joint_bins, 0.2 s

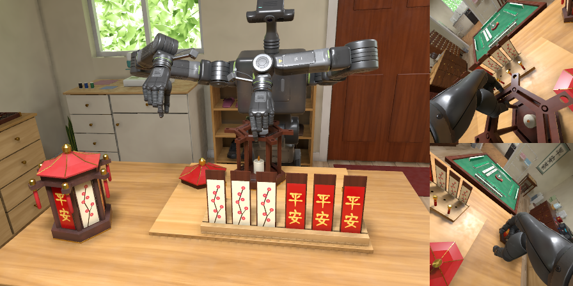R joints 123 66 -95 108 -100 76 -137, 510 -314 289, 6 0 -100, 100 1 6, 19, tips 15 23 124, 15 71 126, 7 43 74, -10 40 66, -22 39 60. L joints 114 16 -96 104 71 -85 90, 479 -24 203, -1 1 -100, -100 0 1, 13, tips 16 -27 124, 16 -65 125, 6 -45 63, -10 -43 56, -22 -41 51. Torso joints 240. Base. Camera 1505 74 589, -91 -21 -37, -20 98 -6

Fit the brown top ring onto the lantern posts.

128 128 128 128 128 128 128 49 128 128 128 128 128 128 128 128 128 128 128 128 128 128 128 128 128 128 128 127 128 129 0 128 132 130 127 124 130 128 128 128 128 128 128 128 128 128 128 128 128 128
